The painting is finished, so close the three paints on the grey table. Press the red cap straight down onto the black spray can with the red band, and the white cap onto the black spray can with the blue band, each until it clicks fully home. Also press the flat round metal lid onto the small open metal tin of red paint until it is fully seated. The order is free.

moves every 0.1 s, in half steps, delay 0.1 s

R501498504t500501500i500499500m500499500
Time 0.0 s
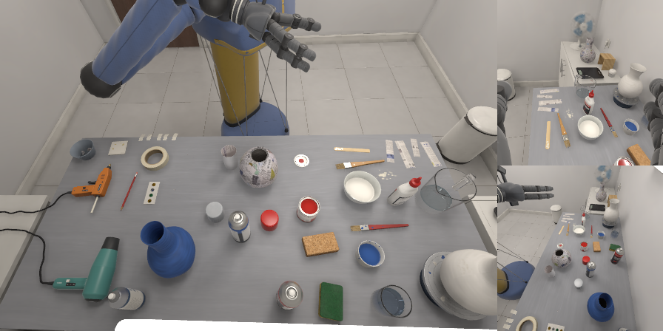C557 R541591395591529471472491404152t500408677i515590678m485590678e376629420

R503516503503502506500t500509500i500491500m500491500
R506546500506504516500t500512500i500488500m500488500
R509574498512504525500t500511500i500489500m500489500
R510592496514506530500t500509499i500490499m500490499
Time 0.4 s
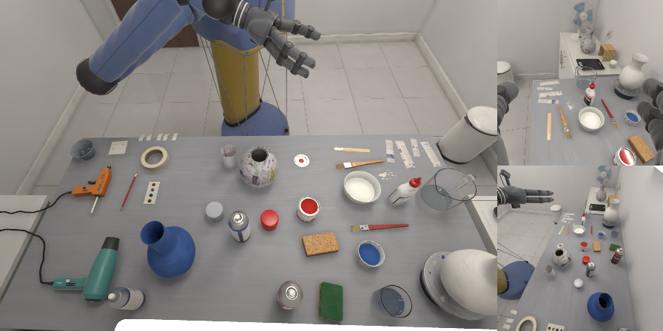C557 R542598395588537471471493405139t500418677i515580679m485580679e375625419

R510592496515506532500t500507500i500489500m500489500
R509584498516506529500t500506500i500489500m500489500
R507580499514506528500t500506500i500489500m500489500
R507576499511506527500t500507500i500489500m500489500
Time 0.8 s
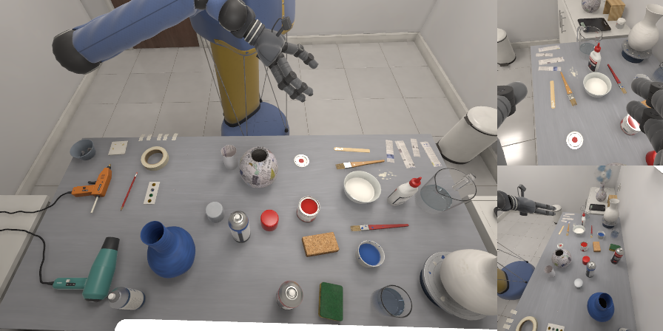C557 R543619393576558472468497405117t500427677i515567678m485567678e374602417

R509574498510506526500t500507500i500489500m500489500
R509574498512506525500t500508500i500489500m500489500
R507576496513504526500t500508500i500489500m500489500
R507578496513504526500t500509500i500488500m500488500e572400475
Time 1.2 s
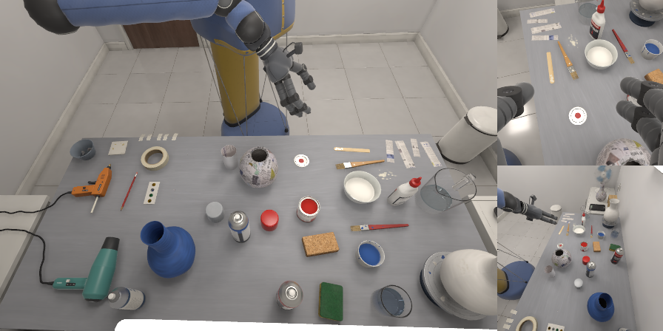C557 R545637392562574475464499407096t500436677i515554678m485554678e382570414

R507580496513506526500t500509500i500490500m500490500e585416469
R509580498513506526500t500509500i500495500m500495500
R509580498513506526500t500509500i500497500m500497500
R509582498513506526500t500511500
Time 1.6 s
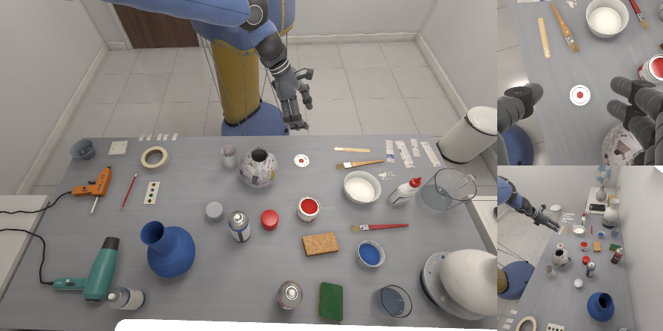C557 R546656390545587481460500408075t500447677i515544678m485544678e402547407

R507582496513506526500t500503499i500495499m500495499
R507582496513506526500t500511498i500489498m500489498e616480462
R507582496513506526500t500503500i500498500m500498500e619494462
R507584496513504526500i500503500m500503500e623502463
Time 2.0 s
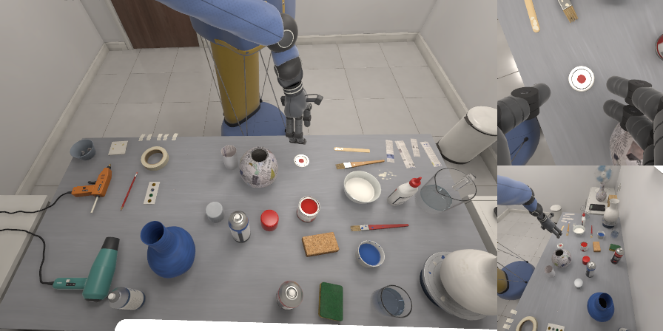C557 R548676389526596488456501410058t500456676i515537677m485537677e429537400

R507584496513504526500i500506501m500506501e626510466
R507580496513506526500t500499500e620520469
R506568497510506523500e605526475
R507552499508504517500e580526481
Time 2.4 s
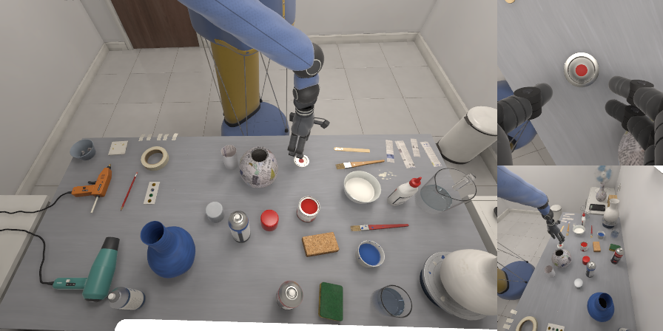C557 R549694388506600498452501412063t500456677i515542678m485542678e456538393

R503526500
R500506503500500503500
hold
hold
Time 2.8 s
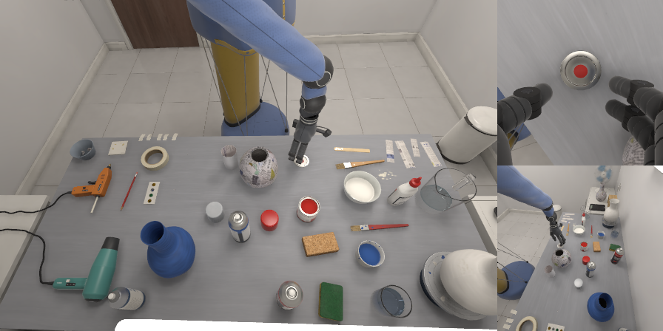C557 R549700388500600500451500413063t500456677i515542678m485542678e467541391

R501496501
hold
R500494503
hold
R500494503
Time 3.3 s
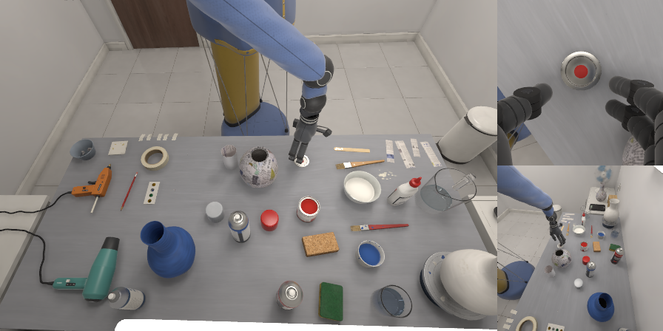C557 R549700387500600500451500413063t500456677i515542678m485542678e467541391

hold
hold
R501500501t500501500i500499500m500499500
R506518500t500503500i500498500m500498500
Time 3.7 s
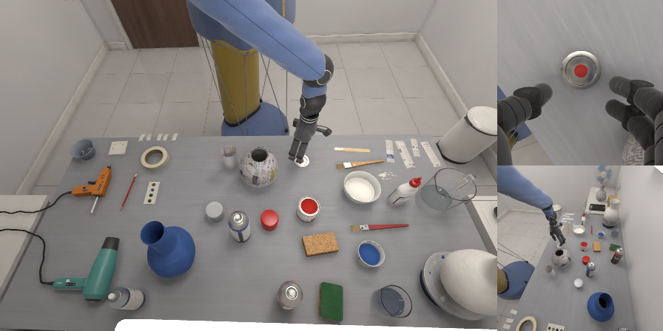C557 R549700387500600500451500413063t500456677i515542678m485542678e467540391

R511534498t500511498i500492499m500492499
R511540498t500504500i500497500m500497500
R509536498t500512498i500490499m500490499
R504528502t500496501i500502500m500502500
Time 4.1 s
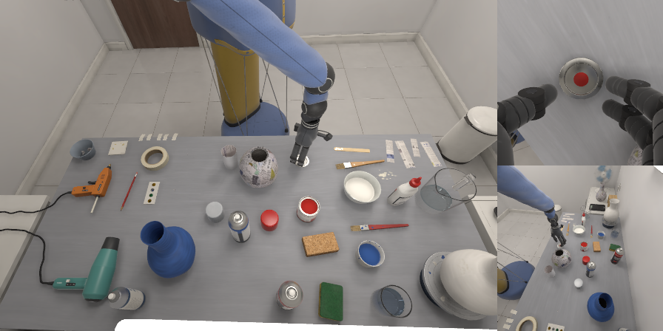C557 R551706387500600500451500413051t500463676i515537678m485537678e472544389

R501520501
R500514503
R500510503
hold
